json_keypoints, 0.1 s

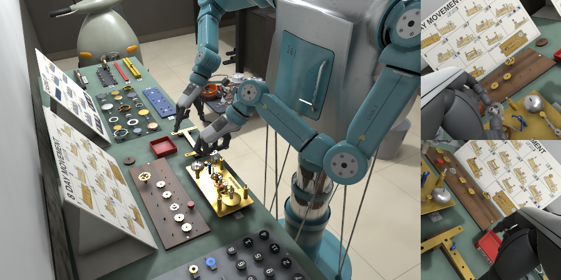R 352 -264 92, 4 2 -100, 96 28 5, 71, tips 15 -12 123, 16 105 124, 6 43 76. L 373 -43 118, 0 -16 -99, -100 0 0, 14, tips 17 -27 107, 18 -65 108, 6 -45 63. Base. Camera 692 640 717, -34 -73 -59, -89 45 -4
{"right": {"points": [346.8, -265.4, 211.8, 308.4, -276.3, 89.8, 395.9, -250.8, 94.0], "thumb": [15.1, -12.1, 122.9], "index": [15.7, 105.4, 123.7], "middle": [6.0, 42.7, 75.7]}, "left": {"points": [373.2, -24.1, 236.6, 356.2, -43.4, 118.2, 389.8, -43.3, 118.1], "thumb": [17.2, -26.5, 106.9], "index": [17.6, -65.4, 108.5], "middle": [6.2, -44.8, 63.1]}, "base": [0.0, 0.0, 0.000]}

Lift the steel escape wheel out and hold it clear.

{"right": {"points": [346.9, -265.4, 211.5, 308.2, -276.4, 89.5, 396.2, -250.8, 93.8], "thumb": [15.2, -12.5, 122.8], "index": [15.9, 105.7, 123.7], "middle": [5.8, 43.4, 74.4]}, "left": {"points": [373.2, -24.1, 236.7, 363.0, -43.3, 118.3, 383.0, -43.3, 118.2], "thumb": [17.1, -29.0, 105.2], "index": [18.0, -60.3, 106.4], "middle": [6.2, -44.9, 63.1]}}
